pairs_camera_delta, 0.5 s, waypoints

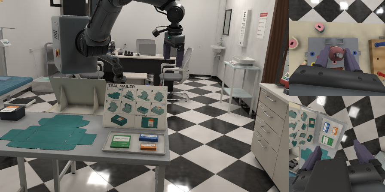R 131 -165 1153, -1 87 49, 44 45 -78, 94. L -192 -72 2141, 9 66 75, 97 10 -21, 43. Base. Camera 681, 4 -96 -28

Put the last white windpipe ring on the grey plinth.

R: position x=+0 y=+0 z=+1 | L: position x=-2 y=+37 z=+13 rotation rx=-0.5 ry=-0.3 rz=-0.3 grip=-10 | base forward=+0 left=+0 turn_left=+0.0
